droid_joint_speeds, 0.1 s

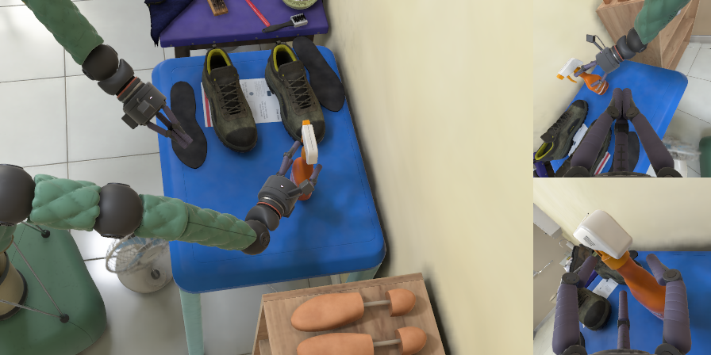R joints 32 81 11 36 97 59 42, 809 -319 849, 85 52 -5, 52 -85 -10, 78. L joints -20 35 44 80 125 30 11, 561 -212 957, 40 -79 -47, -89 -45 0, 2. Torso joints 258. Camera 255 -935 2207, 29 39 -87, 86 -50 6

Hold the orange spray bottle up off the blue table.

[0.00, 0.00, -0.01, -0.01, -0.02, -0.01, 0.00, 0.56, 0.00, 0.00, 0.00, 0.00, 0.00, 0.00, 0.00, 1.00, 0.000]
